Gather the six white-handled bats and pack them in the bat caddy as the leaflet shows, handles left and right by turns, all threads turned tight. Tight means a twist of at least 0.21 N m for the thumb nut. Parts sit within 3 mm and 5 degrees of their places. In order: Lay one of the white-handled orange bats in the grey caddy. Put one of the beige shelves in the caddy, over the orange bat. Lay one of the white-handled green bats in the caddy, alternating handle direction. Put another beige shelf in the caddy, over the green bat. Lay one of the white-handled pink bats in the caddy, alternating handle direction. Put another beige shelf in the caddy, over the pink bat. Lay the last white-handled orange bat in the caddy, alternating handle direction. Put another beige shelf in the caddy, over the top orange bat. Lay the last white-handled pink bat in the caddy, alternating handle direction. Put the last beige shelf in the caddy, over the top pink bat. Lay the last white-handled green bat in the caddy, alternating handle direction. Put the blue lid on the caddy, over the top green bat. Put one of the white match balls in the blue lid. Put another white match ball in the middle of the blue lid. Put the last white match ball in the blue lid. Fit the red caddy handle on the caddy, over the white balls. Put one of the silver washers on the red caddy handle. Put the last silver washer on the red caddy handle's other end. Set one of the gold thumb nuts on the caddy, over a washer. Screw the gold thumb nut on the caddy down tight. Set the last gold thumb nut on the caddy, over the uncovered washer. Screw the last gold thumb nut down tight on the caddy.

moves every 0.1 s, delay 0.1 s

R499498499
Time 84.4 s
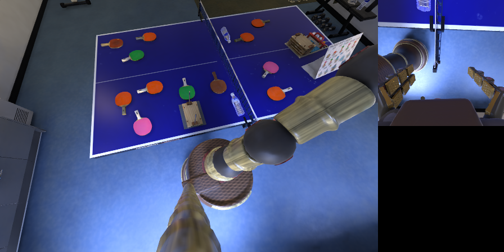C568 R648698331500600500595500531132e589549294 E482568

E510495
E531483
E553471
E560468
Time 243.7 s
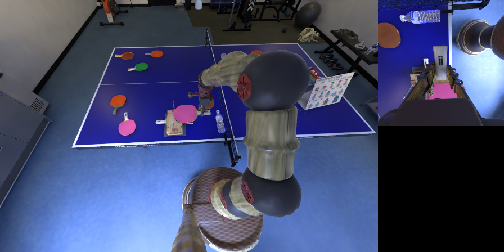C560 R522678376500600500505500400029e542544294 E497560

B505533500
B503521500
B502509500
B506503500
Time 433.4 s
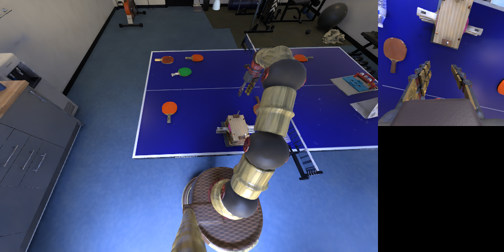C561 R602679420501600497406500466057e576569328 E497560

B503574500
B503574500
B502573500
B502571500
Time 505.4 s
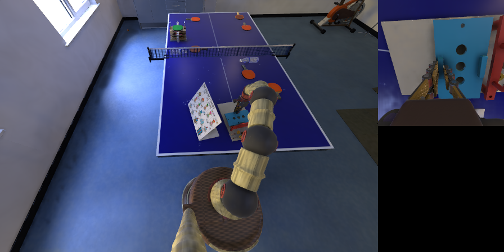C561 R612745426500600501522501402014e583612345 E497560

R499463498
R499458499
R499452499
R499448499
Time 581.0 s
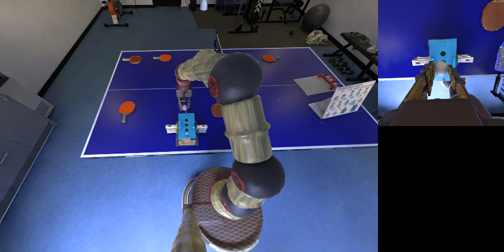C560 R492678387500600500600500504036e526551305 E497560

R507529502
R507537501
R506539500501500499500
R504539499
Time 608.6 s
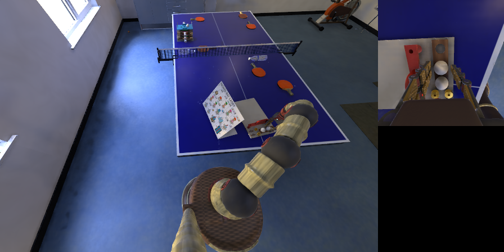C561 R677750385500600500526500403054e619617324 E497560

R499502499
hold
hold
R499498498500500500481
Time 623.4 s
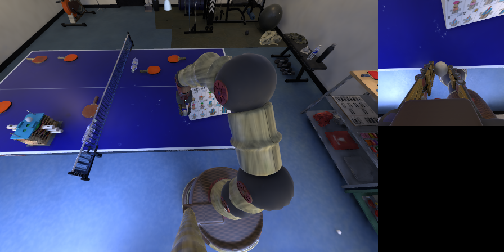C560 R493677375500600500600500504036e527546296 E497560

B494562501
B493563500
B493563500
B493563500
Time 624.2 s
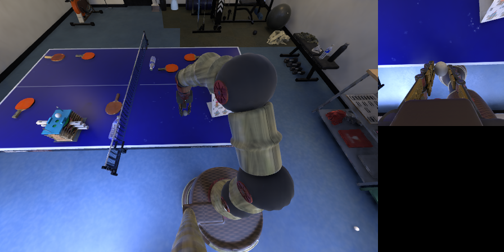C560 R493677375500600500600500504036e527546296 E497560

B494562500
B494561501
B493560501
B493559500
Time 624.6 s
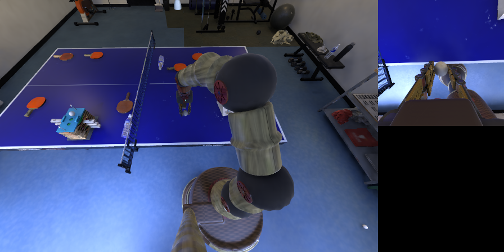C560 R493677375500600500600500504036e528546296 E497560

B494558500
B494557500
B494556500
B494554500
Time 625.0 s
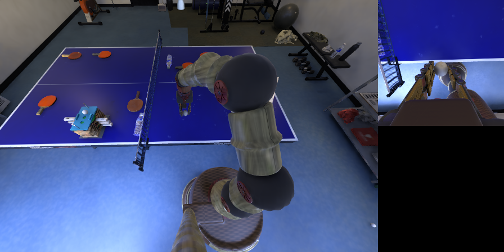C560 R493677375500600500600500504036e528546296 E497560

B495552501
B495550501
B495548500
B495547500
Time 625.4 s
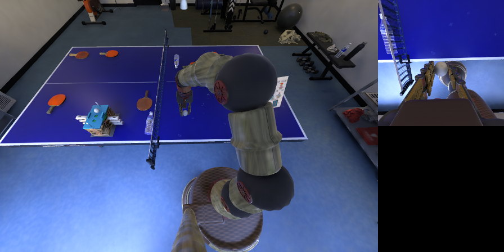C560 R494677375500600500600500504036e528546296 E497560

B495544500
B495542500
B496539501
B496537501
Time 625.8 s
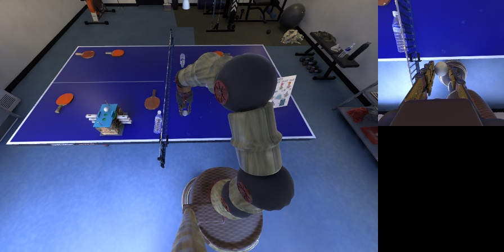C560 R494677375500600500600500504036e528546296 E497560

B496534500
B497532500
B497529500
B497526500
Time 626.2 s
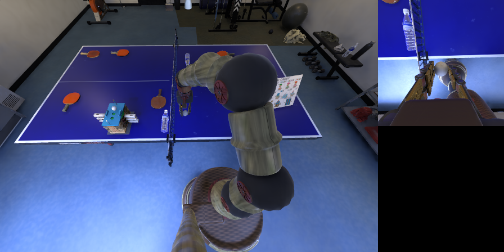C560 R494677375500600500600500504036e528546296 E497560

B498523500
B498520500
B498517500
B498514500
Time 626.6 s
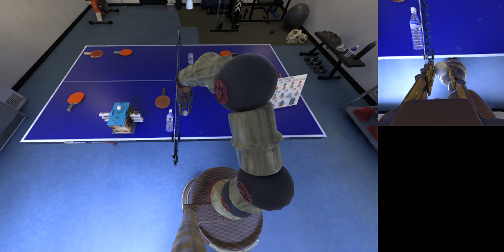C560 R494677375500600500600500504036e528546296 E497560

B499511500
B500508500
B500505500
hold
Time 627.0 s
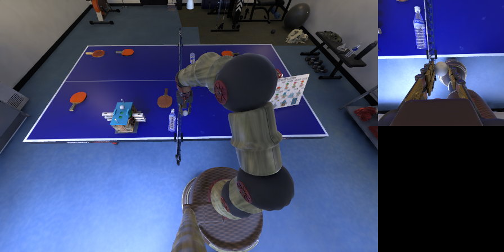C560 R494677376500600500600500504036e528546296 E497560

hold
hold
B500502500
B500508500
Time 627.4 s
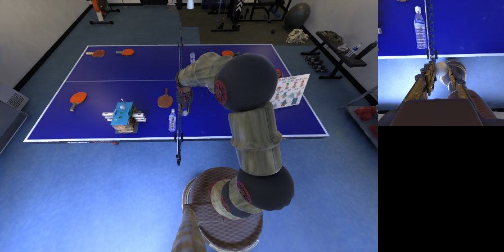C560 R493677375500600500600500504036e527546296 E497560

B500516499
B500525499
B500533499
B500539498
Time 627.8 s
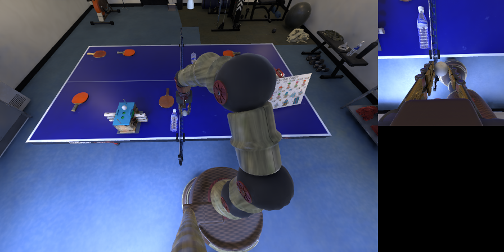C560 R492677375500600500600500504036e525547296 E497560

B500545498
B500551498
B500555498
B500558498
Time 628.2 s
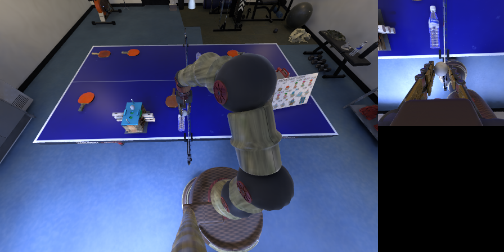C560 R493677375500600500600500504036e526547296 E497560

B500560498
B500561497
B500560497
B500558498
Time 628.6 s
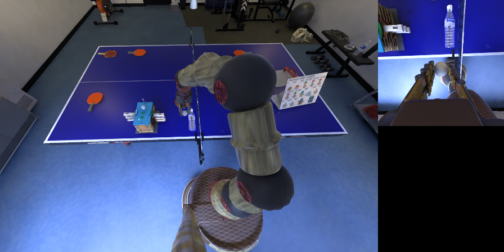C560 R493677375500600500600500504036e527546296 E497560

B499556498
B499552498
B500546498
B500540499
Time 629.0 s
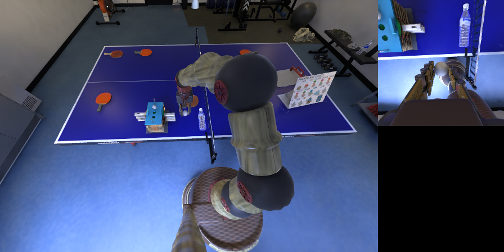C560 R494677375500600500600500504036e528546296 E497560

B500534499
B500526499
B500518499
B500510499
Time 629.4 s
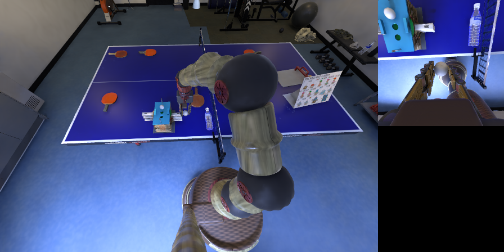C560 R494677375500600500600500504036e529546296 E497560

B501507500
B504514500
B508528500
B511542500
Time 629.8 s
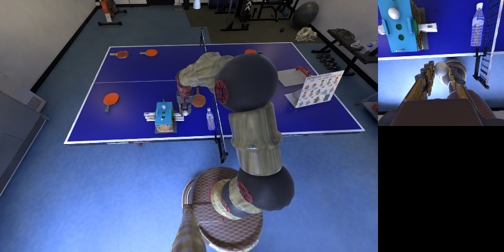C560 R493677376500600500600500504036e526547297 E497560

B514551500
B515554500
B514552501
B512544501
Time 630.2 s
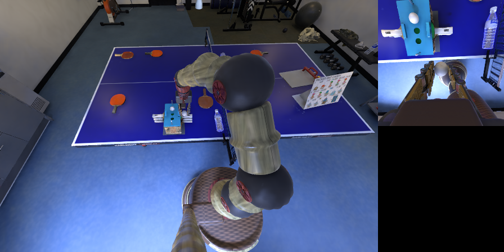C560 R493678376500600500600500504036e528547297 E497560

B509533500
B504518500
B503506500
B509504500
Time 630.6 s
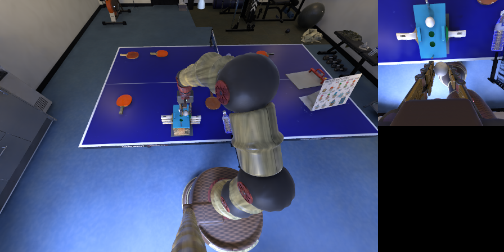C561 R496677375500600500600500504036e531546295 E497560

B518507500
B525510500
B530512500
B533513500
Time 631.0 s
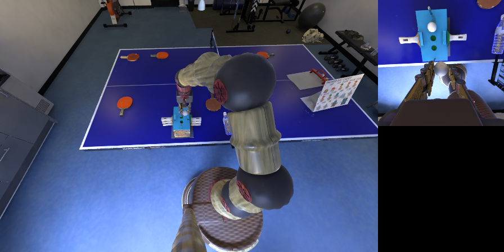C560 R492677377500600500600500504036e525547299 E497560

B533513499
B530512499
B524510500
B517507500
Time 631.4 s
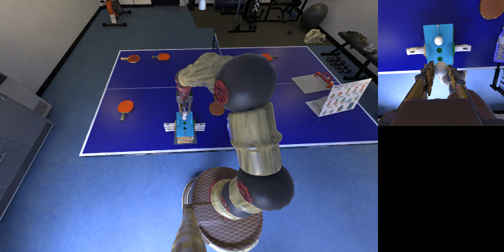C561 R494677375500600500600500504036e528546295 E497560

hold
hold
hold
hold
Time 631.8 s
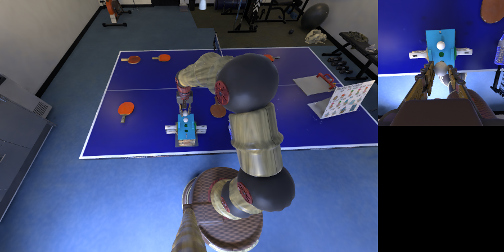C561 R494677374500600500600500504036e528546294 E497560

hold
R500505502
R501511501
R502520500
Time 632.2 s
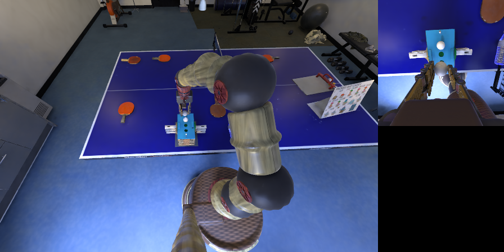C560 R493678376500600500600500504036e527547297 E497560

R502529501
R502537501
R502540502
R502540501
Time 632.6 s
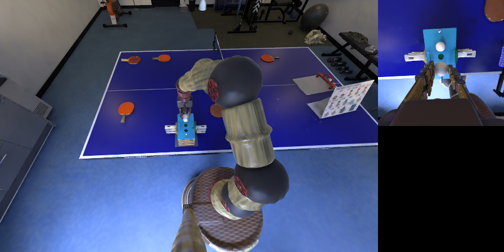C560 R493691377500600499600500504036e525552303 E497560

R501538500501499500500
R501531499
R501524498
R501516499
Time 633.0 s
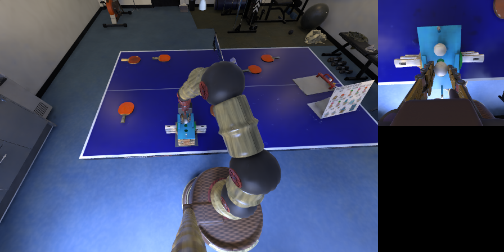C561 R494708377501600499600499505036e522560311 E497560

R501510499
R501504499
hold
hold
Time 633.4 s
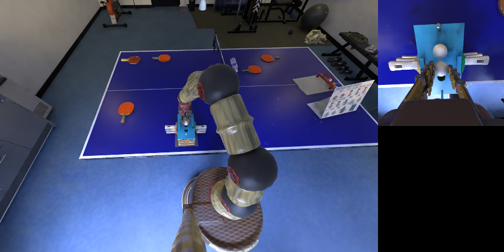C560 R494713377501600500600499505036e520563314 E497560

hold
R501501498
R501504497
R501506498
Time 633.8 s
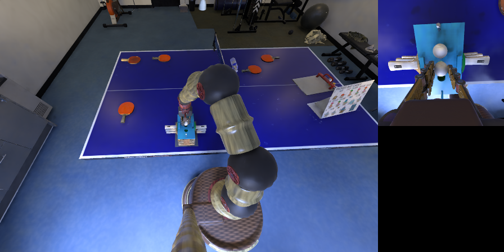C560 R494714376500600500600500505036e520563314 E497560

R501506499
R501505499
R501504499
R501503499
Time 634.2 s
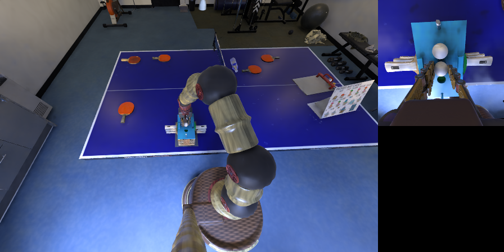C560 R494717376500600500600500505036e520565315 E497560

R501502499
hold
hold
hold
R501499498500501501518
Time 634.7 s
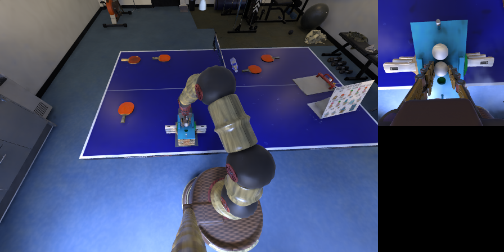C560 R494718376500600500600500505036e519566316 E497560

hold
R501498499500500500500
hold
hold
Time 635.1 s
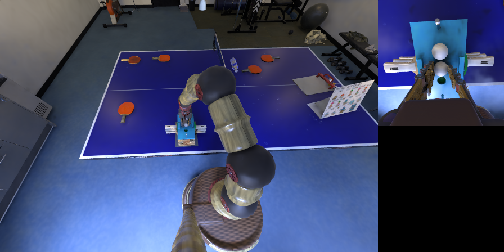C560 R494718376500600500600500505039e520566316 E497560

hold
hold
hold
R501495499
R501489499
